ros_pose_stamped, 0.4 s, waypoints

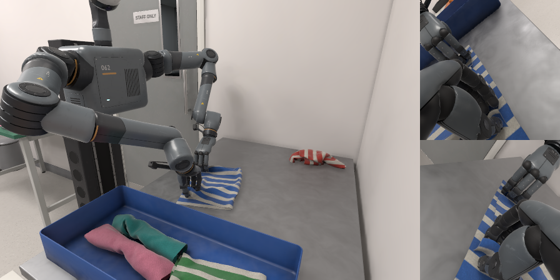R 438 -36 817, -1 5 -100, -28 96 5, 13, tips 17 34 123, 25 63 125, 6 63 125, -14 62 121. L 379 158 818, 1 -3 -100, -17 98 -4, 15, tips 17 -32 123, 25 -63 125, 6 -64 125, -14 -63 121. Base. Camera 855 -632 1260, -46 83 -32, 88 48 0
right_pose: {position: {x: 0.4376, y: -0.0363, z: 0.8171}, orientation: {x: -0.141, y: 0.990, z: 0.025, w: 0.000}}
right_gripper: {position: 0.0126}
right_thumb: {thumb_x: 0.0174, thumb_y: 0.0338, thumb_z: 0.1230}
right_index: {index_x: 0.0249, index_y: 0.0629, index_z: 0.1246}
right_middle: {middle_x: 0.0056, middle_y: 0.0630, middle_z: 0.1249}
right_ring: {ring_x: -0.0140, ring_y: 0.0624, ring_z: 0.1209}
left_pose: {position: {x: 0.3793, y: 0.1582, z: 0.8177}, orientation: {x: -0.087, y: 0.996, z: -0.018, w: 0.005}}
left_gripper: {position: 0.0146}
left_thumb: {thumb_x: 0.0169, thumb_y: -0.0323, thumb_z: 0.1231}
left_index: {index_x: 0.0250, index_y: -0.0632, index_z: 0.1247}
left_middle: {middle_x: 0.0056, middle_y: -0.0636, middle_z: 0.1247}
left_ring: {ring_x: -0.0140, ring_y: -0.0633, ring_z: 0.1209}
base: {forward: 0.0000, left: 0.0000, turn_left: 0.000}

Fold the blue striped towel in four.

right_pose: {position: {x: 0.4397, y: -0.0430, z: 0.8148}, orientation: {x: -0.141, y: 0.990, z: 0.023, w: -0.001}}
right_gripper: {position: 0.0391}
right_thumb: {thumb_x: 0.0164, thumb_y: 0.0132, thumb_z: 0.1238}
right_index: {index_x: 0.0263, index_y: 0.0768, index_z: 0.1244}
right_middle: {middle_x: 0.0056, middle_y: 0.0722, middle_z: 0.1247}
right_ring: {ring_x: -0.0152, ring_y: 0.0722, ring_z: 0.1209}
left_pose: {position: {x: 0.3776, y: 0.1645, z: 0.8157}, orientation: {x: -0.088, y: 0.996, z: -0.017, w: 0.004}}
left_gripper: {position: 0.0427}
left_thumb: {thumb_x: 0.0170, thumb_y: -0.0107, thumb_z: 0.1231}
left_index: {index_x: 0.0264, index_y: -0.0768, index_z: 0.1246}
left_middle: {middle_x: 0.0056, middle_y: -0.0725, middle_z: 0.1247}
left_ring: {ring_x: -0.0152, ring_y: -0.0725, ring_z: 0.1209}
base: {forward: -0.0002, left: 0.0000, turn_left: 0.000}
